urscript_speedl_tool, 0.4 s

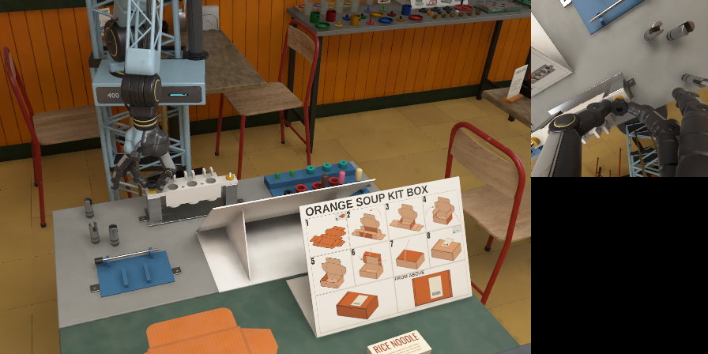R -285 859 1262, 1 100 0, -98 1 20, 22, tips 0 -24 176, 30 95 176, 0 21 177, -30 98 175. Base. Camera 1786, 2 55 83, 100 -3 0

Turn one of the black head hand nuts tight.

speedl(in_tool([0.001, -0.001, 0.000, -0.01, 0.02, 1.48]), a=5)
rq_move(244)
set_thumb([0.000, 0.000, 0.000])
set_index([0.000, 0.000, 0.000])
set_middle([0.000, 0.000, 0.000])
set_ring([0.000, -0.002, 0.001])
set_base([0.000, 0.000, 0.000])
